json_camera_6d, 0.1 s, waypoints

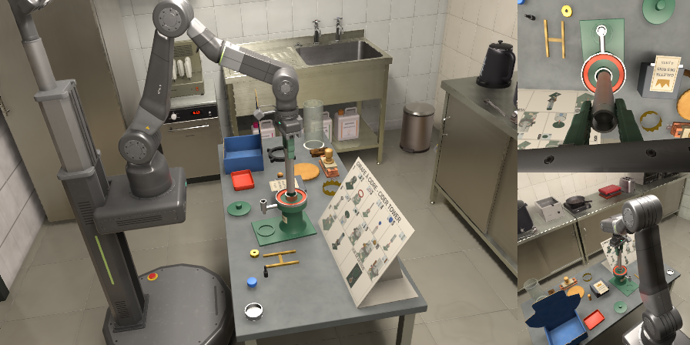R 94 -63 1343, 8 85 52, -28 -48 83, 27. Base. Camera 952, -8 -85 -52
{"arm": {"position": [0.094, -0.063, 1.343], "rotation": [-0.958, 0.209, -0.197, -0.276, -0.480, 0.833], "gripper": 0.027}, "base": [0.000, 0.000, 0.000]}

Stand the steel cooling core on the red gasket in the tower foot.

{"arm": {"position": [0.095, -0.057, 1.346], "rotation": [-0.958, 0.209, -0.197, -0.276, -0.480, 0.833], "gripper": 0.000}, "base": [0.000, 0.001, 0.000]}
